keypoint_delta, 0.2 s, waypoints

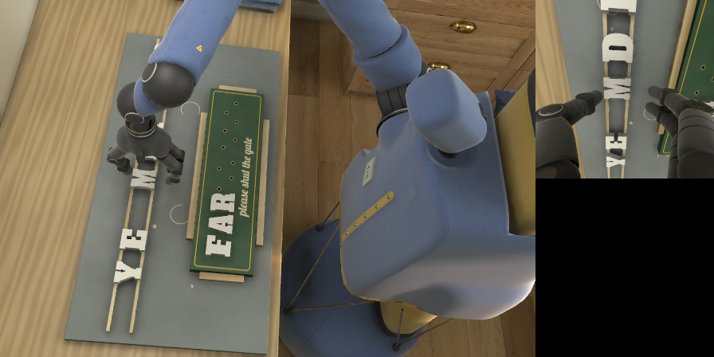R -111 1186 628, 3 100 -1, 100 -3 -6, 73, tips 0 -49 177, 15 47 178, -15 47 178. Base. Camera 1268, 12 88 46, 99 -13 0

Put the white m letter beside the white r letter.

R487511504501498501492500503t500500500i500500500m500500500 B500500500
